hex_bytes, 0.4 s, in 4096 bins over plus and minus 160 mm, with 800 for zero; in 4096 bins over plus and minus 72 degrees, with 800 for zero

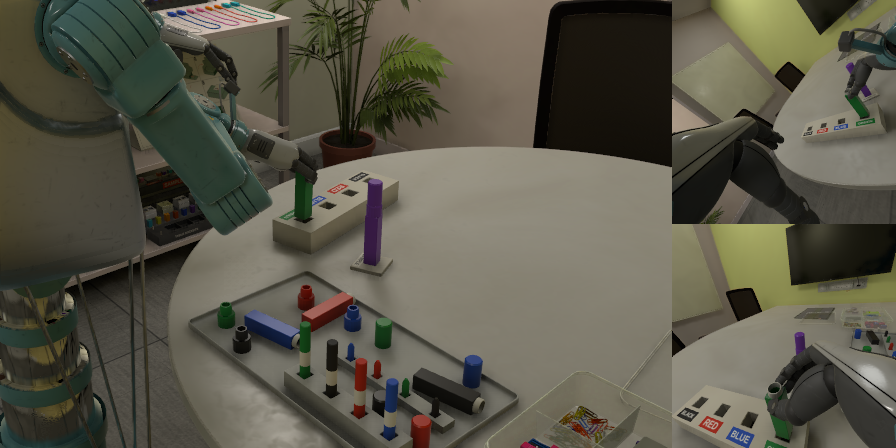R -49 599 1405, 44 66 61, 81 0 -58, 19, tips 14 30 124, 21 64 125, 4 64 125. L -248 512 1595, 26 97 4, -95 26 -15, 96, tips 15 12 123, 21 -106 124, 4 -106 125. Base. Camera 747, 1 45 89, 100 -2 0

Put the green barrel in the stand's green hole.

7E67EB8217CF823818F35800800800800800800800800800800800800800800800000800800800800800800800800800800800800
